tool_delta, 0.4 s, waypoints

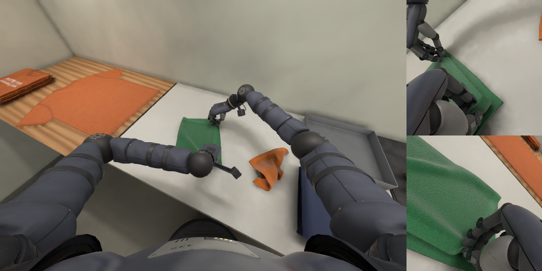R 67 533 504, -6 100 0, -99 -6 11, 0, tips 17 42 123, 24 56 126, 5 57 126, -13 50 122, -28 52 110. L 46 534 277, 2 100 6, -34 6 -94, 0, tips 15 -46 121, 17 -60 126, 3 -56 124, -13 -51 122, -28 -54 109. Base. Head 0 52. Camera 567, 0 78 62, 100 0 0

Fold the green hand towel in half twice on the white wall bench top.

R495493500t503532483i495481492m500489495r500501500l500501500 L504496501500500500500t504476487i503522491m501508496r500500500l500500500 B500500500
